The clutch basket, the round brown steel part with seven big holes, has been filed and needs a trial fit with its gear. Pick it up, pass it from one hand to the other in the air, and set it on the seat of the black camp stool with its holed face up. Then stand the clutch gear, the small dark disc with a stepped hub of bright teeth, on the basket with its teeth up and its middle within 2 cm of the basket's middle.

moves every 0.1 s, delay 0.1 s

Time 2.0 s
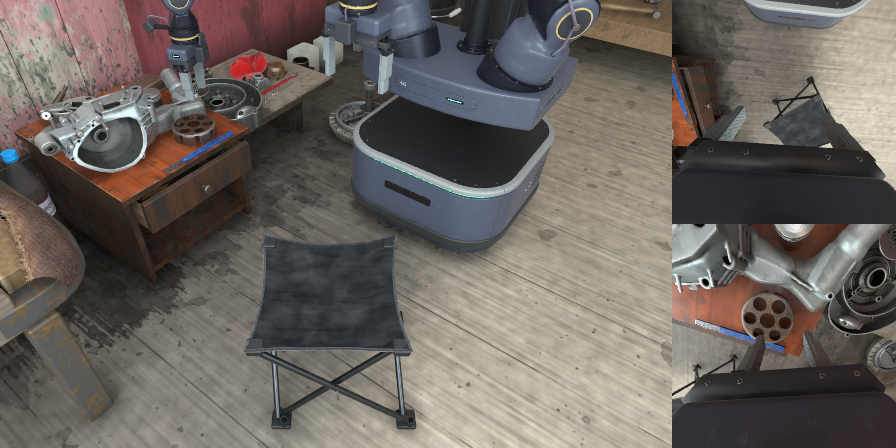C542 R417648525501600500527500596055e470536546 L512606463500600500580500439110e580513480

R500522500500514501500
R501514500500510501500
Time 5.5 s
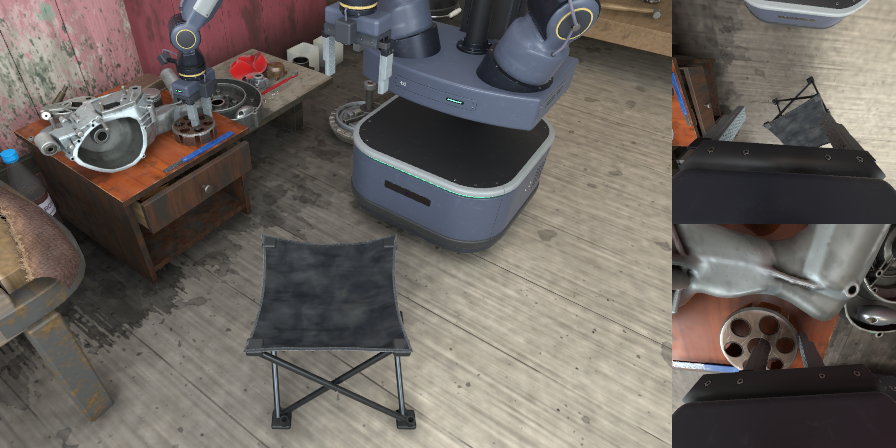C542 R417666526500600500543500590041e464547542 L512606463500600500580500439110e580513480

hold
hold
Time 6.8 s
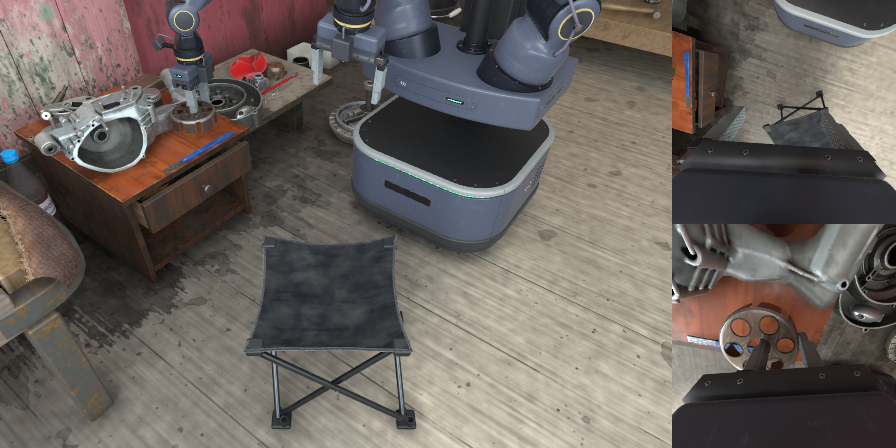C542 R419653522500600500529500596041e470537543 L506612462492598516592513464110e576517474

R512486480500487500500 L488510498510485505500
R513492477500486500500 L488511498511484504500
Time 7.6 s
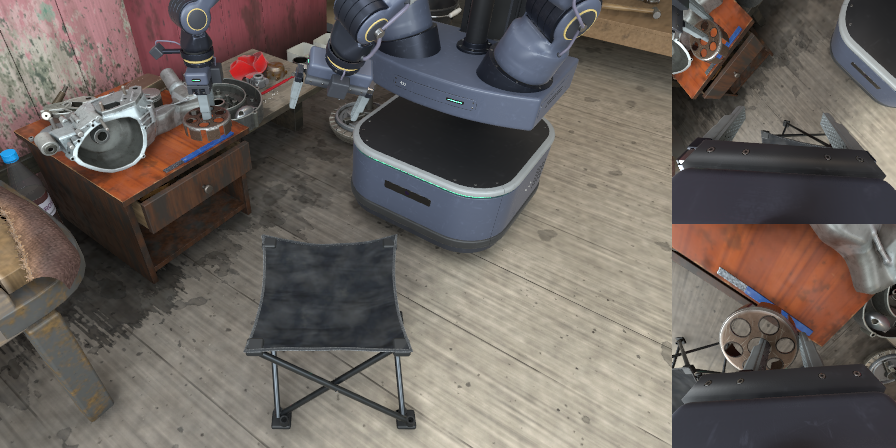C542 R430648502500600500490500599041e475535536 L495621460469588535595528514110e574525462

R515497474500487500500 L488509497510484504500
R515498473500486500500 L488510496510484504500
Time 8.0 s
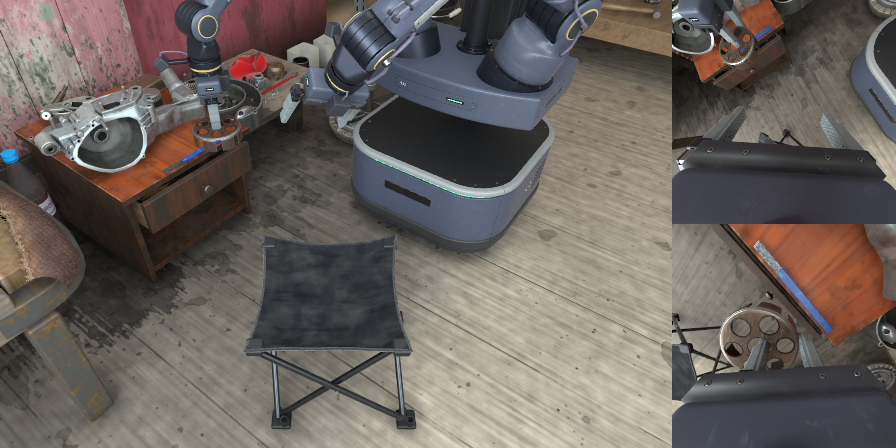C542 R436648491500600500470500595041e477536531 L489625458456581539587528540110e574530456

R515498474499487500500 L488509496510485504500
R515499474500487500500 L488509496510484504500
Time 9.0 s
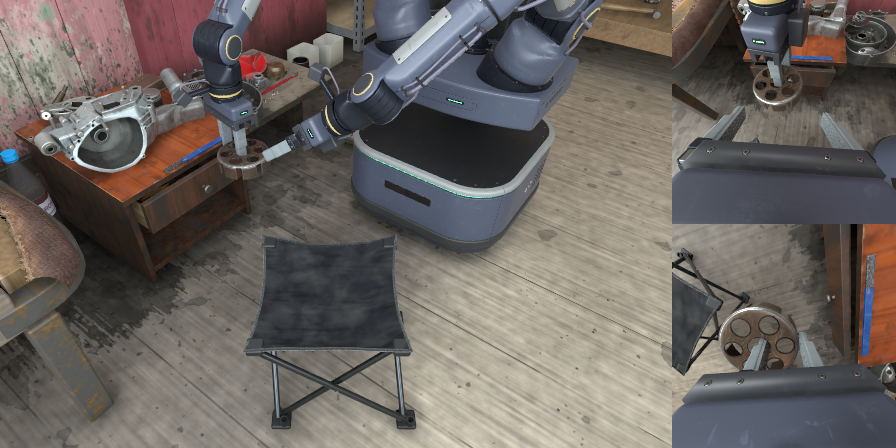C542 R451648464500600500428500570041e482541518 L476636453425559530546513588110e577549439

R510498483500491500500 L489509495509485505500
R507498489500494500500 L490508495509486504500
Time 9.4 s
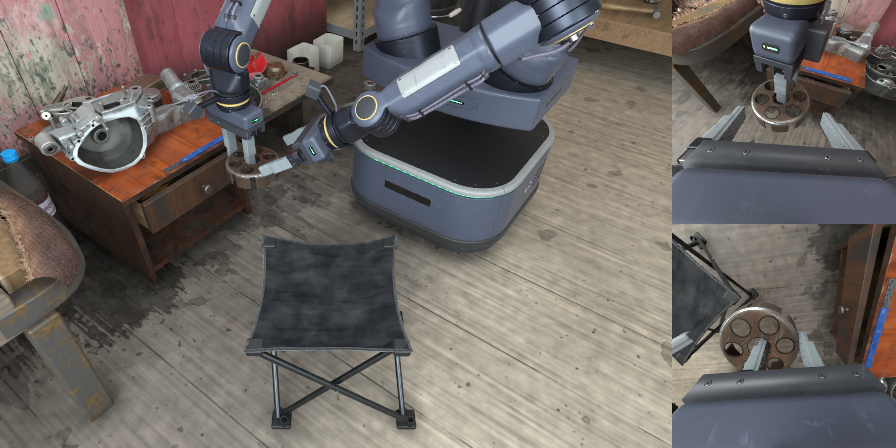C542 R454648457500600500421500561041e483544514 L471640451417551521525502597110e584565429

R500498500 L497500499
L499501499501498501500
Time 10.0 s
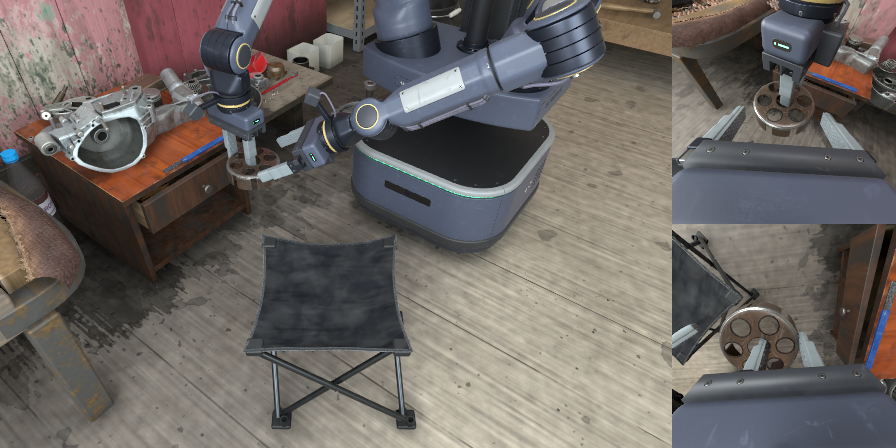C542 R454648457500600500421500561041e483544514 L470640450415550518521500598110e586571427

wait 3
L501498501
hold
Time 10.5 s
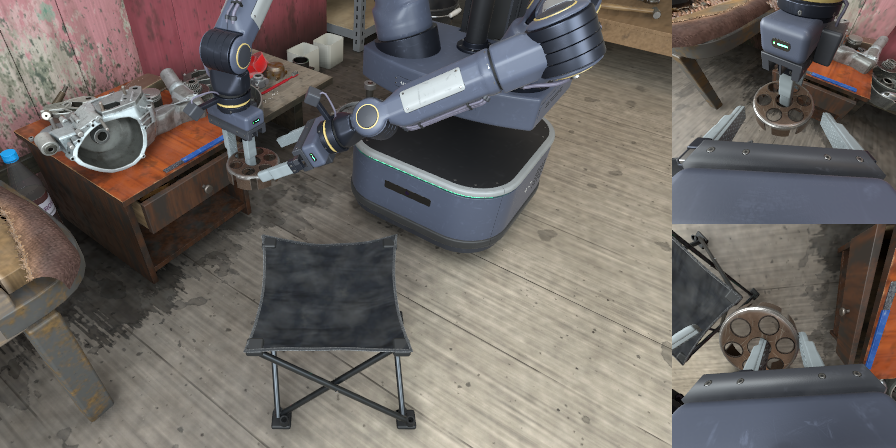C542 R454648457500600500421500561041e483544514 L470640450415550518521500598110e586571427

hold
hold
L495502502
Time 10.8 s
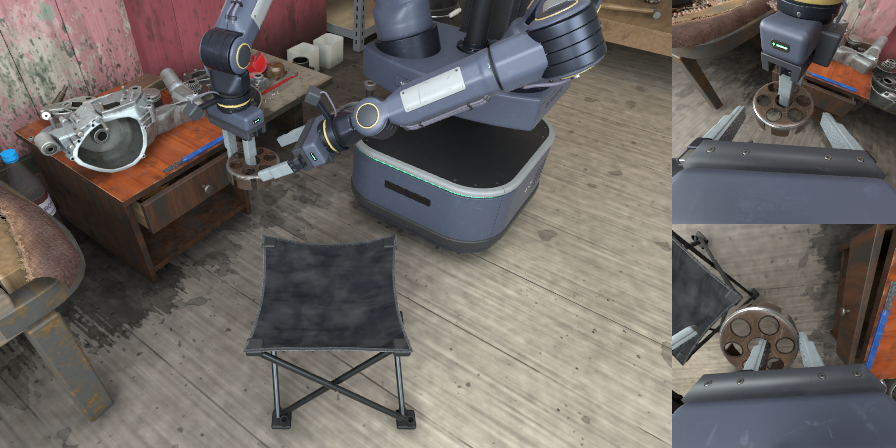C542 R454648457500600500421500561041e483544514 L470640450415550518521500598110e586571427

L489505503
L484509505
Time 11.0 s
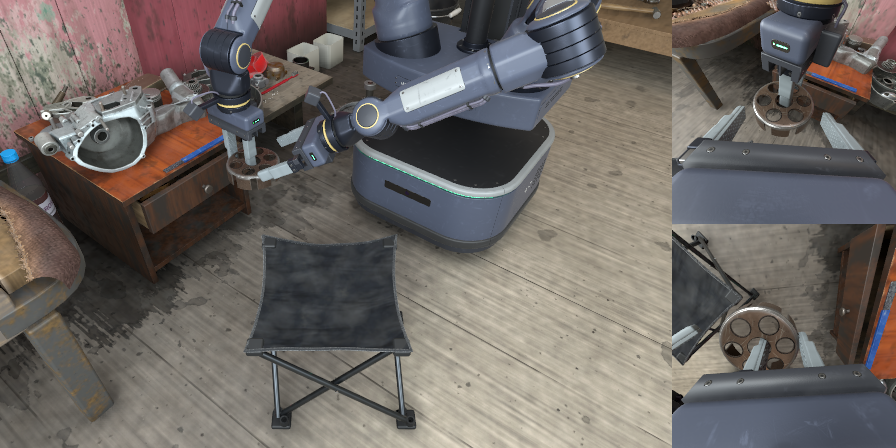C542 R454648457500600500421500561041e483544514 L469641450415550518521500598110e584571428

L481511505
L482510505
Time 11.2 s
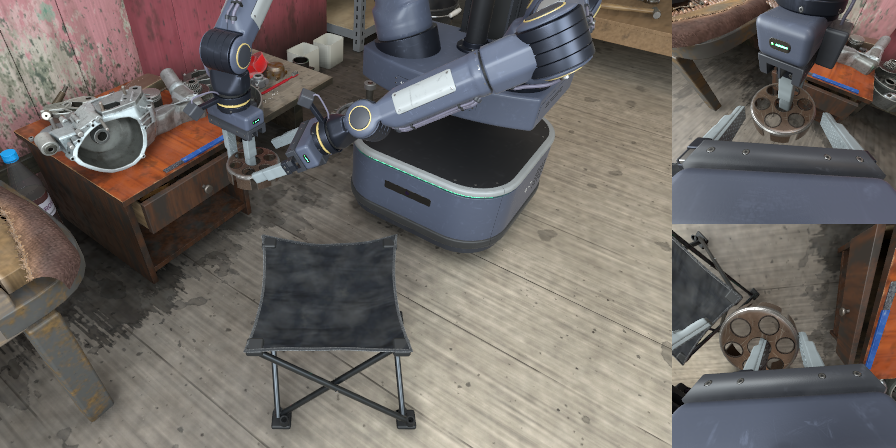C542 R454648457500600500421500561041e483544514 L465643451415550519521500598110e579573429

L484509504
L488506503
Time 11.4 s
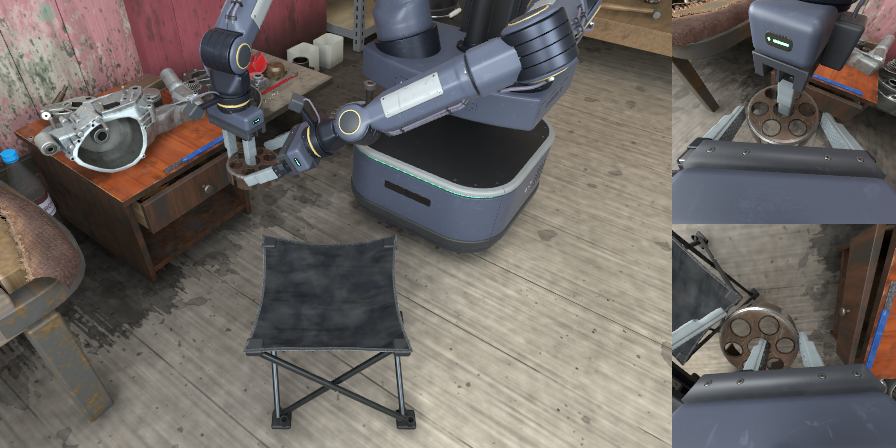C542 R454648457500600500421500561041e483544514 L461645452415550518521500598110e576575431

L491505503500500500460
L495502502500500500460
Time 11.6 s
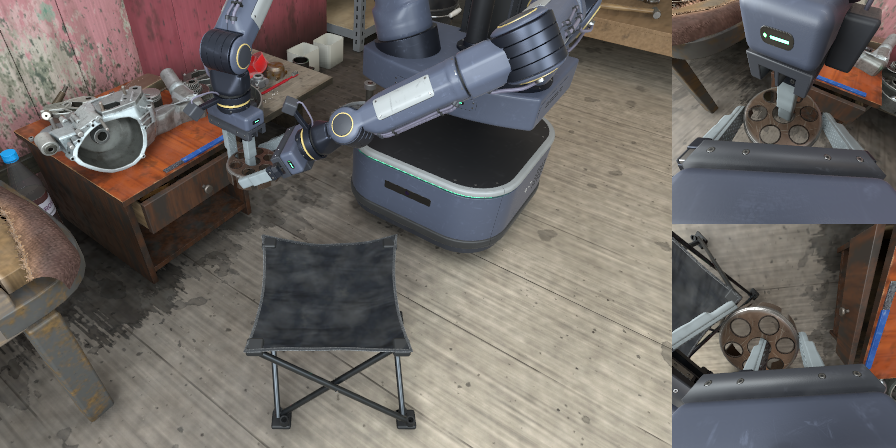C542 R454648457500600500421500561041e483544514 L459647453415549518521500598110e573575432

L499500501500500500460
L500499502500500500460
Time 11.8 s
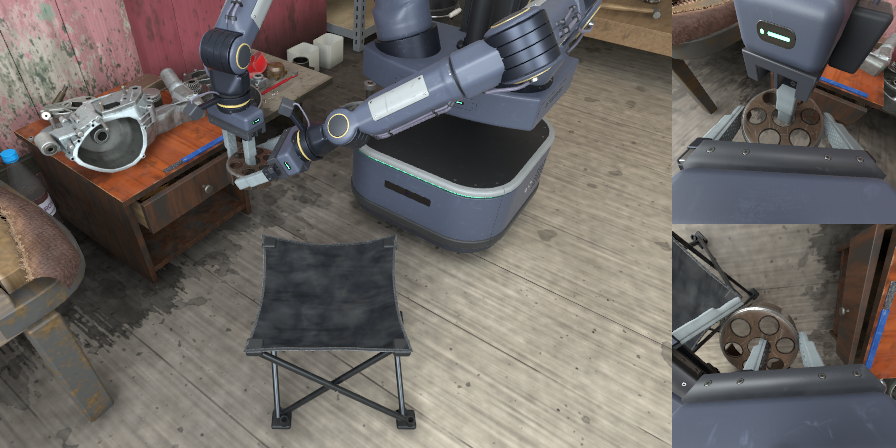C542 R454648457500600501421499561041e483544514 L458647453415550518521500598107e573575433

L501499501500500500490
L500499501500501500490
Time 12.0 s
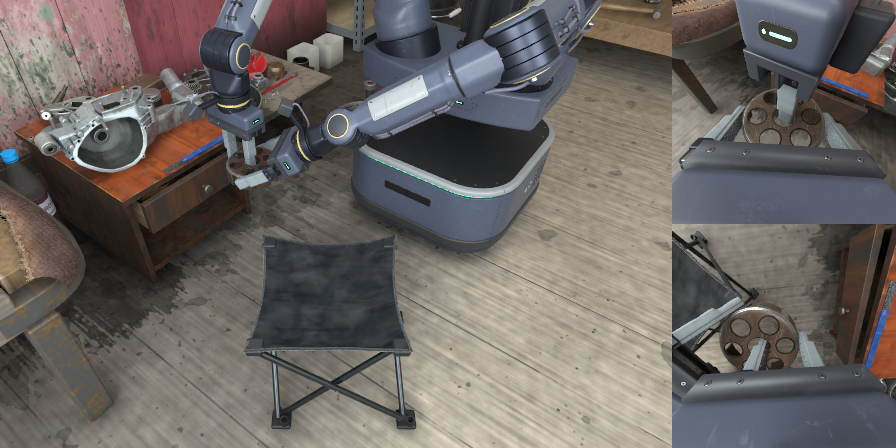C542 R454648457500600500421500561041e483544514 L458647453415550518521500598107e573575433

L500499501500501500490
R501498500499499500500 L500499502500500500500
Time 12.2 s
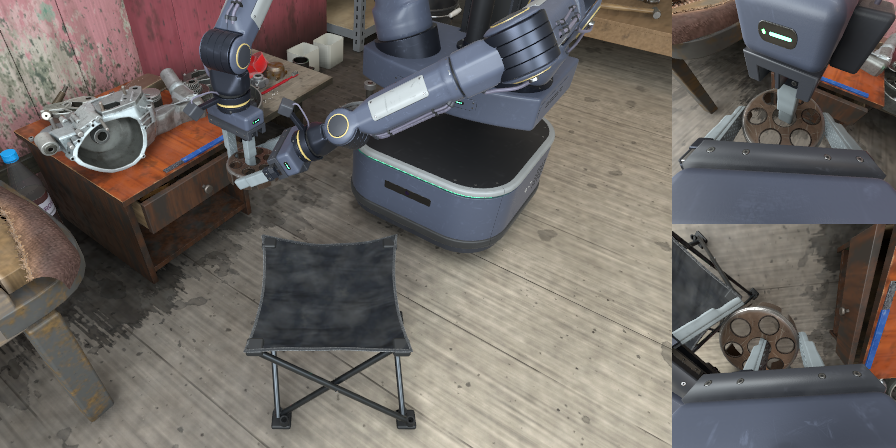C542 R454648457500600500421500561041e483544514 L458647452415550518521500598107e572574433

hold
hold
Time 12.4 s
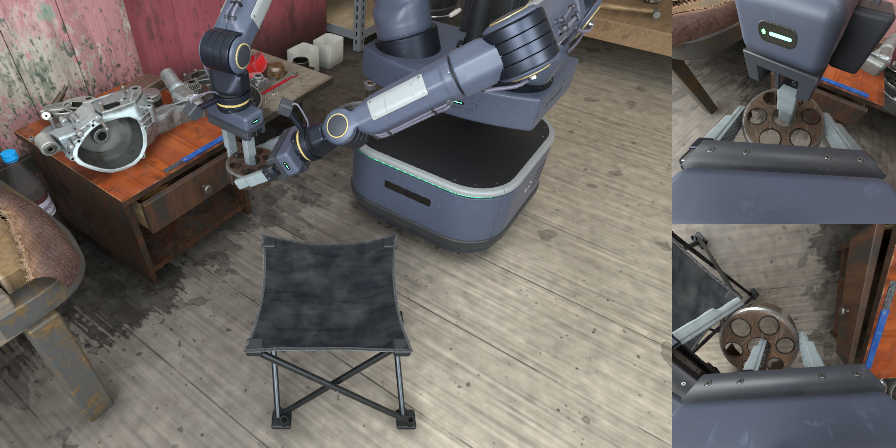C542 R454648457500600500421500561041e483543515 L458647453415550518521500598107e573575432

hold
hold
R501499499500500500514
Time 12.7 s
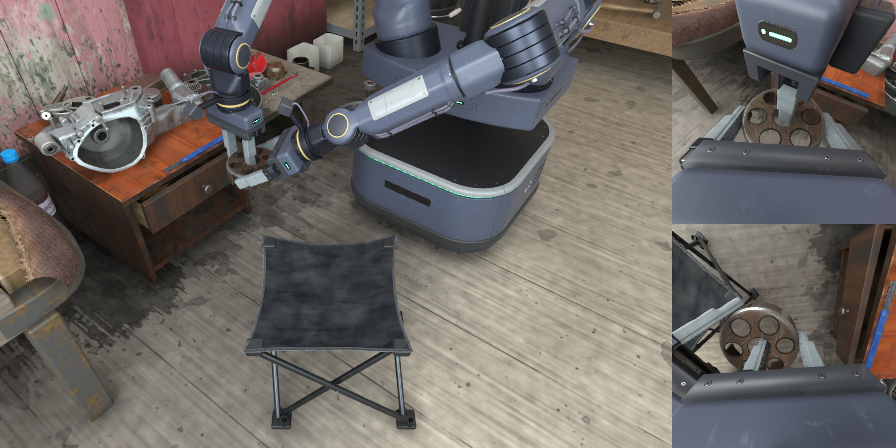C542 R454648457500600500421500561041e483543514 L458647453415550518521500598107e573575432

hold
hold
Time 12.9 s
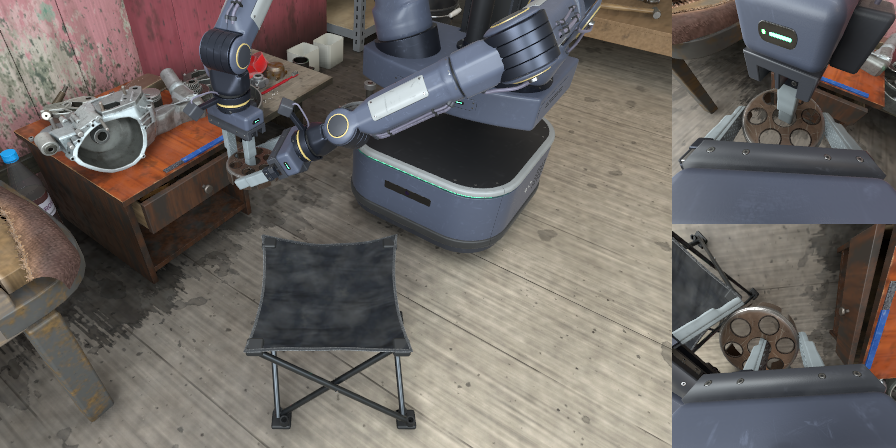C542 R454648457500600501421499561041e483544514 L458647452415550518521500598107e573575433

hold
hold
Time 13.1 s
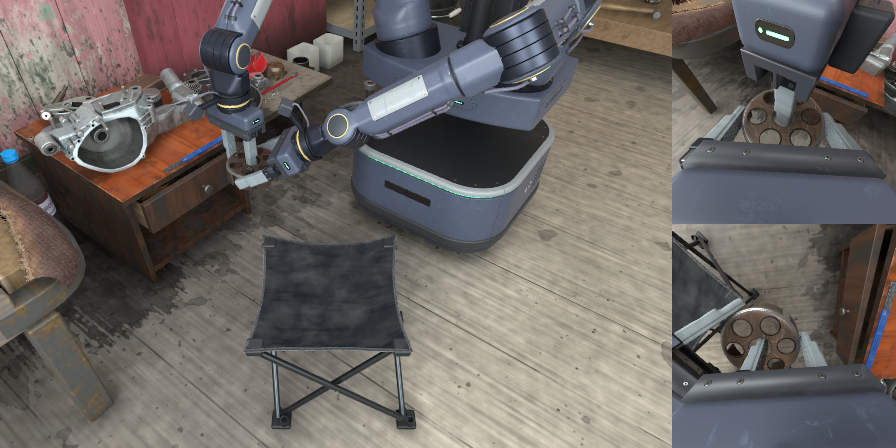C542 R454648457500600500421500561055e483544514 L458648453415550518521500598107e572575433

L501498499
R501497501
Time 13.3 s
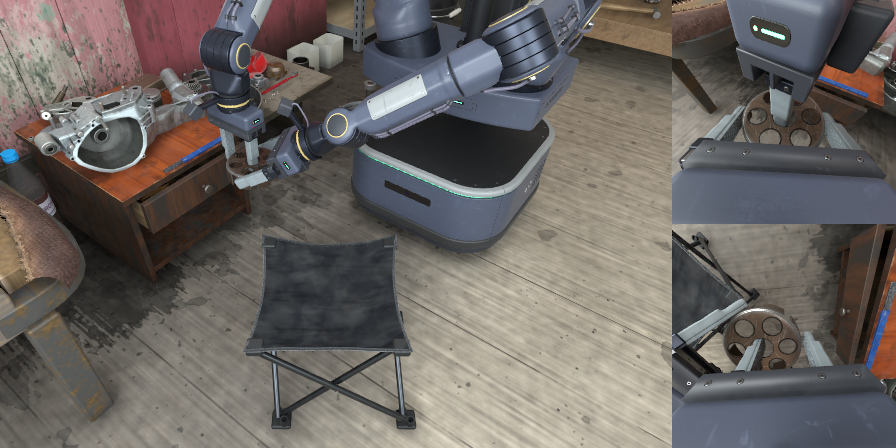C542 R454648457500600500421500561055e483544514 L458648453415550518521500598107e572575433

R501492501
R499483505500501500500
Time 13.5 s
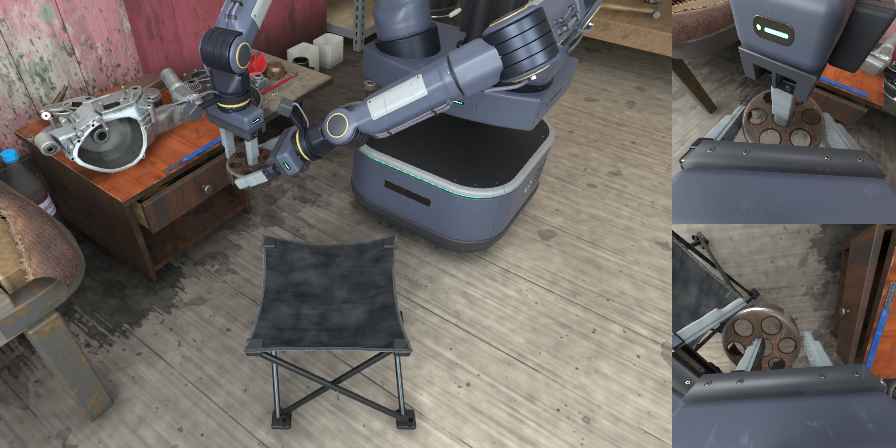C542 R454646457500600500421500561055e483543515 L458647453415550518521500598107e572575433

R495474511500504501500
R490471522499509502500 L502499498
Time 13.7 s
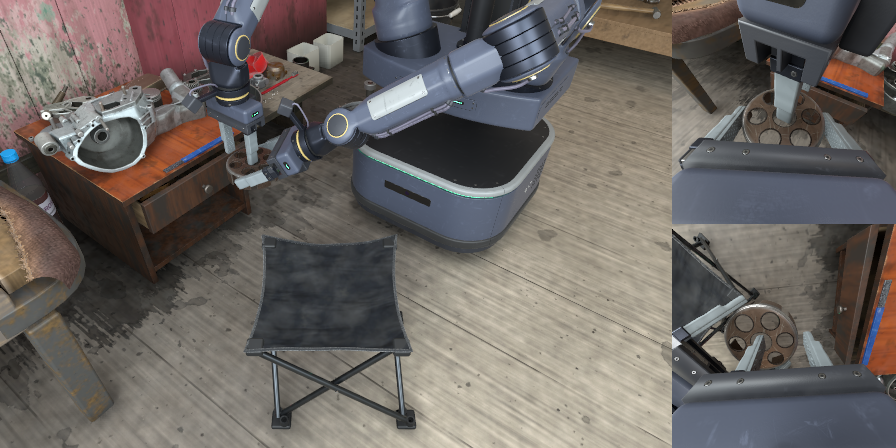C542 R453641459499600500422499563055e484539517 L458647453415550518521500598107e572575433

R486475533499513503500 L506501494
R481484543500515503500 L511505485
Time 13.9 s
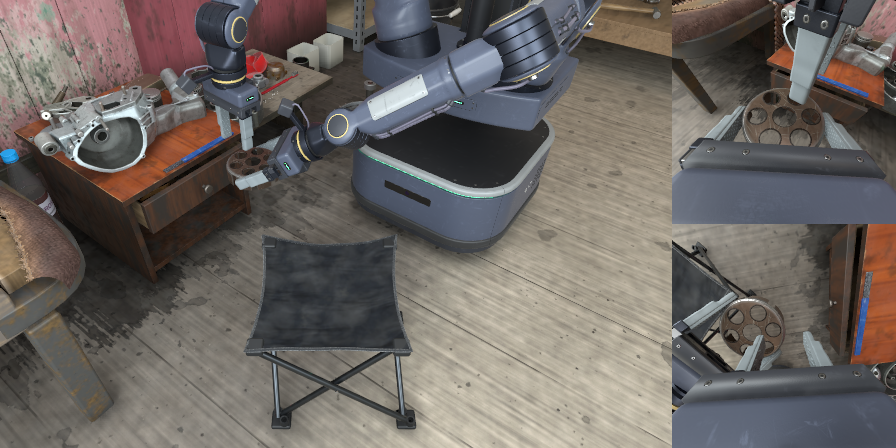C542 R450636465497600499428499570055e484533523 L459648452415550518521500598107e573575433

R479492549500516503500 L518509476
R477497554500517503500e495486530 L523512468
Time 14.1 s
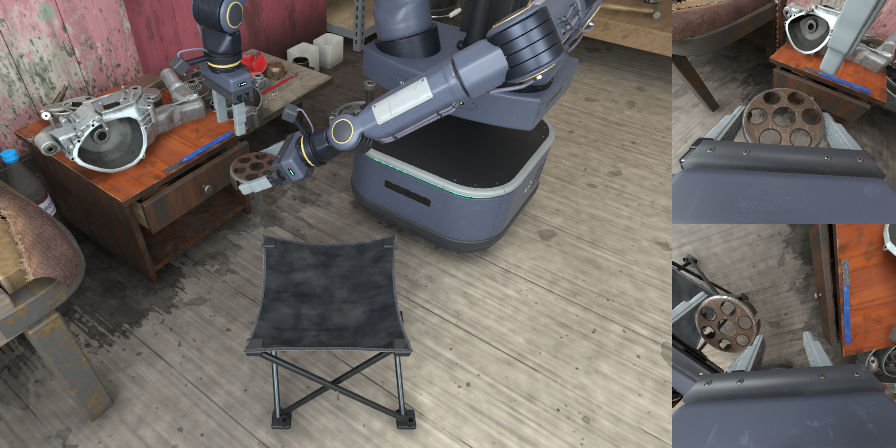C542 R446634476495600500437497578055e484529528 L462650447415550518521500598107e575574432

R477500553500517503500e495489528 L525513466
R476500554500517503500e496490525 L526514465
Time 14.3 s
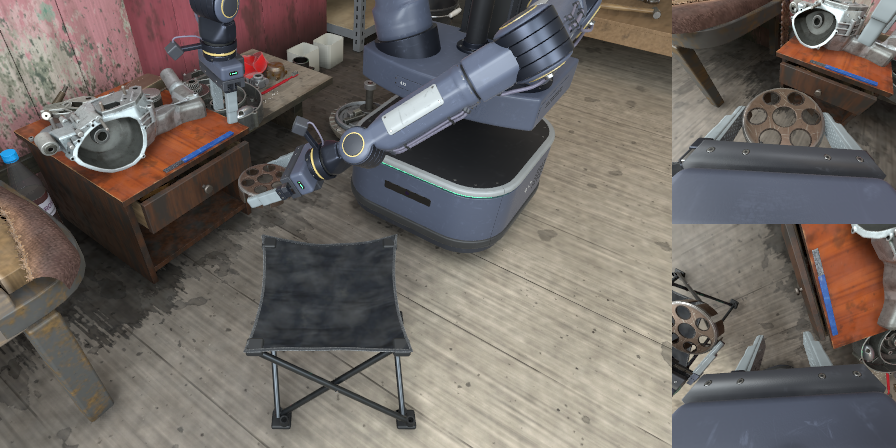C542 R441634487493600500447496585055e483527535 L467653440415550518521500598107e578574430

R477500554500517503500 L527513464
R477500553500516504500 L526513464
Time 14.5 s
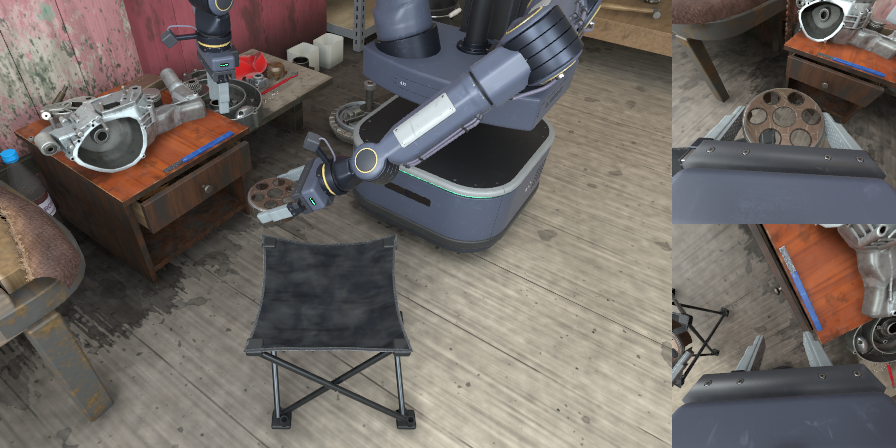C542 R436634498491600501458495591055e483524540 L473656432415550518521500598107e580574429

R477500554500517504500 L526514464
R477499553499517503500 L526514465
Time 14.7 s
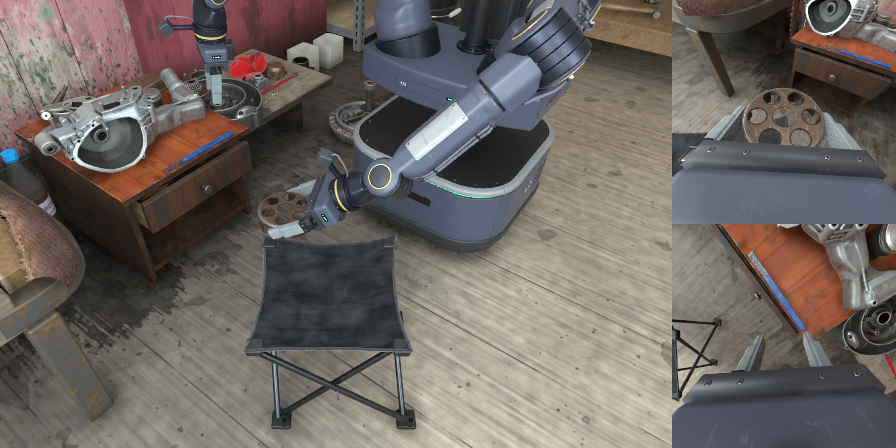C542 R431635509488599502470494595055e483523544 L478659425415550518521500598107e583575428

R477500552499516503500 L526514465
R477500554500516504500 L526515464
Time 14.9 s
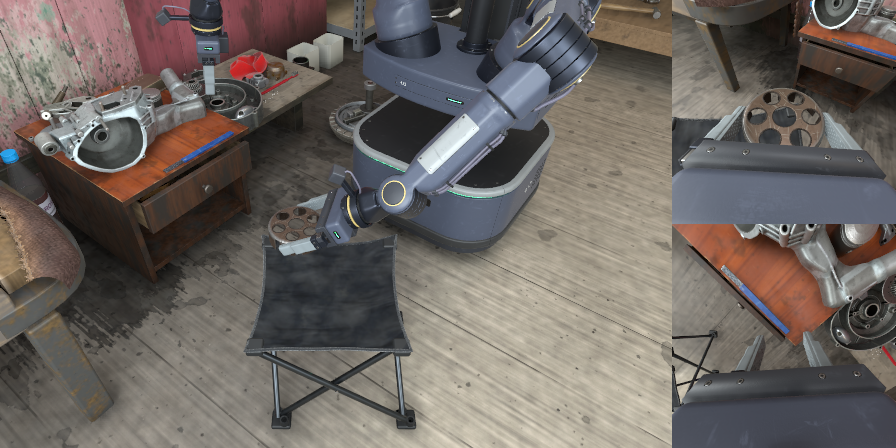C542 R426635520486599503481495598055e482522549 L484662417415550519521500598107e585577426

R477500553500517504500 L525516465
R478500553500517503500 L523519469
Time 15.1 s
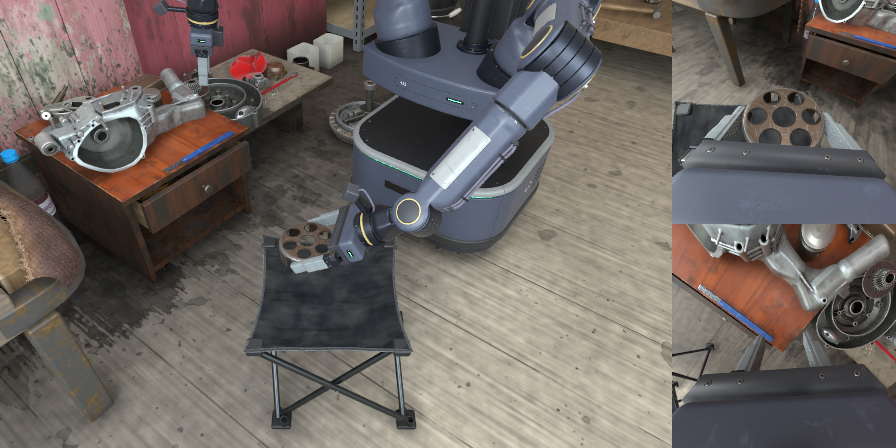C542 R421635531484599504493495600055e481522552 L489666410415550519521500598107e587580425

R476499555500517503500 L521525471
R477499552500516503500 L516525479
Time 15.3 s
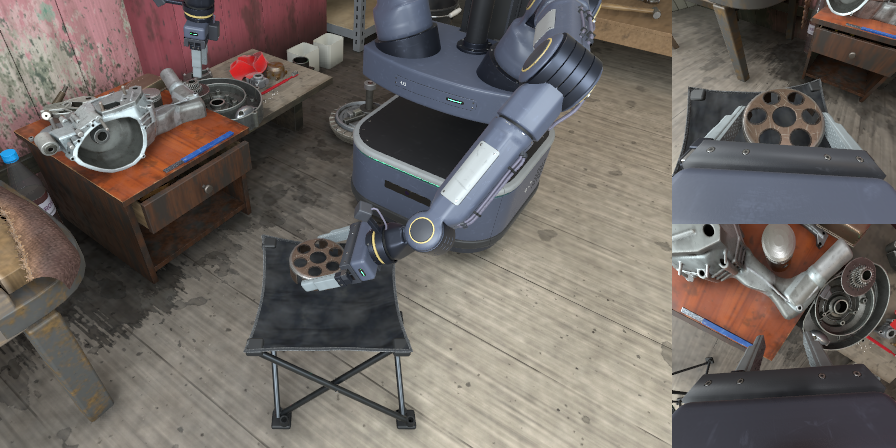C542 R416635542483598506506495600055e480523556 L494671404415550519521500598107e587585425

R477500555500517504500 L512523484
R478501554500517504500 L507517491
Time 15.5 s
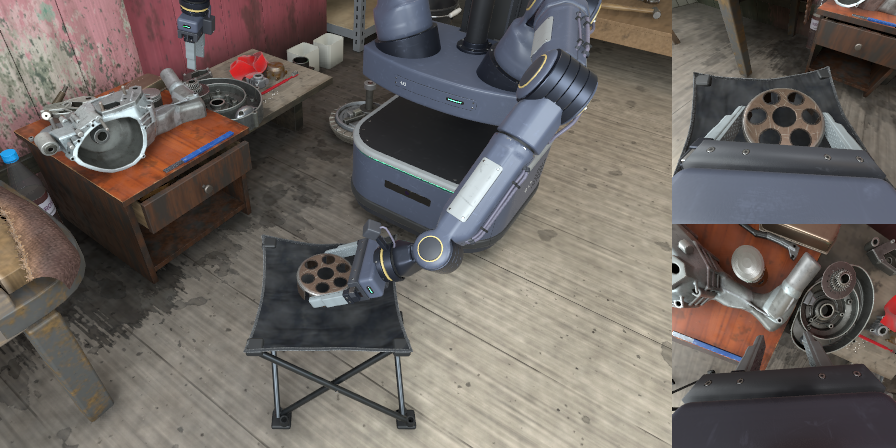C542 R411635554481598508519495598055e478524559 L496676400415550519521500598107e588591425

R478501553499516504500 L503511496
R477505553499517504500 L500507499
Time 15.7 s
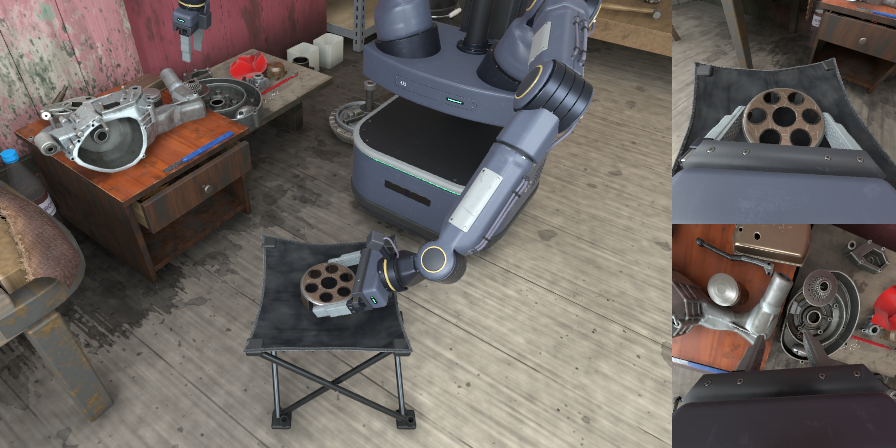C542 R406636565480597510530496595055e476526562 L497679399415550518521500598107e587594426

R479511550500517504500 L500504500
R481521545500516503500
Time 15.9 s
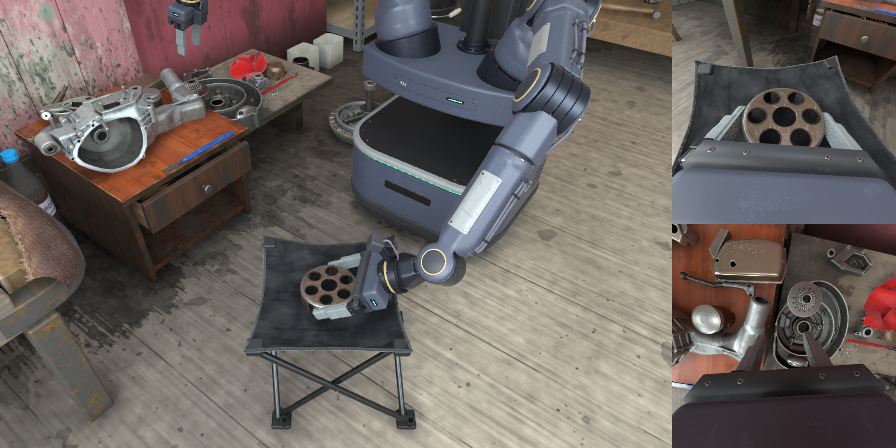C542 R401638576479597512542498591055e472529564 L497679399415550518521500598107e587595426

R483530541500515503500 L501505501
R486537534500513503500
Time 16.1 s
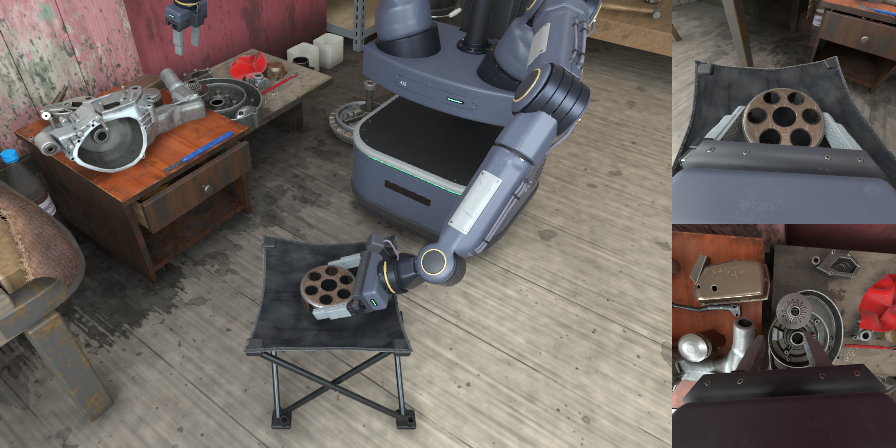C542 R398644585479597515552499585055e467535566 L497679399415550518521500598107e587595426

R490539523500510503500
R494536514500506502500
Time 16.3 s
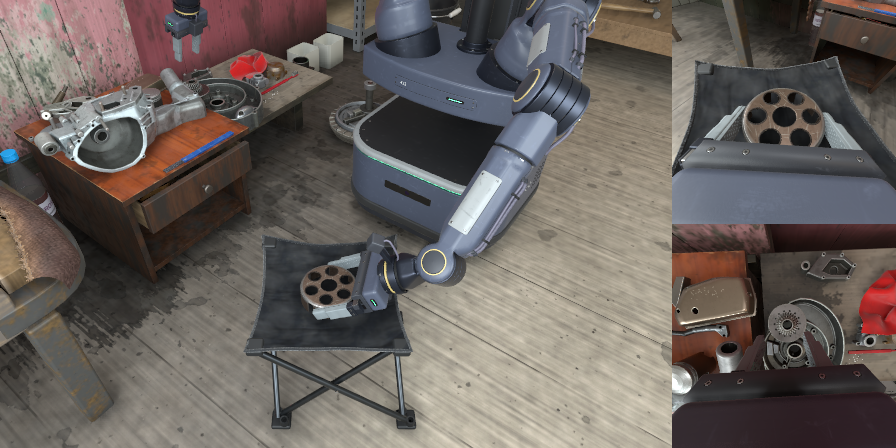C542 R395653590478596516559500581055e463542568 L497679399415549518521500598107e587595426

R498527506
R500514501
